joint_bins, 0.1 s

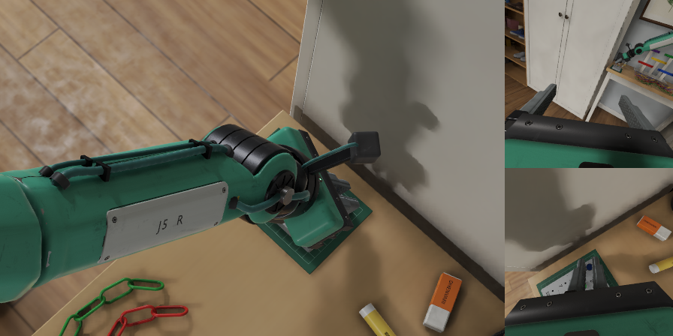R joints 3 72 -40 71 56 -17 -144, 481 -739 46, 53 -22 -82, -38 -92 0, 12. L joints -12 11 -7 104 89 -60 103, 455 74 154, 37 -92 -15, -91 -39 13, 110. Torso joints 830. Camera 154 -887 886, 31 26 -91, 70 -71 3

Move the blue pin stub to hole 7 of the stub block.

123 129 133 134 117 125 139 21 128 128 128 128 128 128 128 255 128
